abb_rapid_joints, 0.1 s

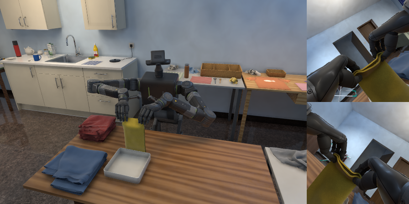R joints 112 43 -95 117 21 -53 84, 601 -59 259, 65 25 -72, 67 26 69, 0, tips 17 38 124, 23 54 126, 4 51 124, -12 47 122, -27 49 110. L joints 79 34 -54 116 23 -63 51, 603 42 259, 64 -27 -72, -66 28 -69, 0, tips 16 -41 123, 21 -57 125, 4 -56 125, -12 -51 122, -28 -53 109. Torso joints 182. Base. Camera 1534 395 843, -87 -26 -42, -28 96 -2
T_ROB_R: MoveAbsJ [112.3,43.1,-94.5,117.2,21.5,-53.2,83.5], vmax, fine, tool0;
T_ROB_R: g_MoveTo 0.0;
T_ROB_R: Set_thumb [17.5,38.0,124.0];
T_ROB_R: Set_index [23.3,53.6,125.9];
T_ROB_R: Set_middle [4.4,51.4,124.3];
T_ROB_R: Set_ring [-12.0,47.3,121.8];
T_ROB_R: Set_little [-27.1,48.9,109.5];
T_ROB_L: MoveAbsJ [78.9,33.6,-54.2,115.6,22.8,-62.6,51.1], vmax, fine, tool0;
T_ROB_L: g_MoveTo 0.3;
T_ROB_L: Set_thumb [16.1,-41.0,123.1];
T_ROB_L: Set_index [20.7,-56.9,125.5];
T_ROB_L: Set_middle [4.1,-55.9,124.7];
T_ROB_L: Set_ring [-12.3,-50.6,121.9];
T_ROB_L: Set_little [-28.1,-53.1,108.9];
Set_torso [182.1];
Set_base [0.0,0.0,0.0];

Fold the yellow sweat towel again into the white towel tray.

T_ROB_R: MoveAbsJ [111.5,41.8,-95.8,112.9,20.0,-50.0,83.9], vmax, fine, tool0;
T_ROB_R: Set_thumb [17.9,62.2,113.7];
T_ROB_R: Set_index [19.9,37.9,119.0];
T_ROB_R: Set_middle [4.7,46.3,121.6];
T_ROB_R: Set_ring [-12.1,47.2,121.8];
T_ROB_R: Set_little [-27.0,48.9,109.5];
T_ROB_L: MoveAbsJ [79.1,32.6,-54.8,111.0,23.2,-59.4,49.3], vmax, fine, tool0;
T_ROB_L: g_MoveTo 0.0;
T_ROB_L: Set_thumb [18.1,-63.0,113.0];
T_ROB_L: Set_index [19.9,-41.9,119.5];
T_ROB_L: Set_middle [4.4,-50.6,122.4];
T_ROB_L: Set_little [-28.0,-53.1,108.9];
Set_base [0.0,0.1,0.0];
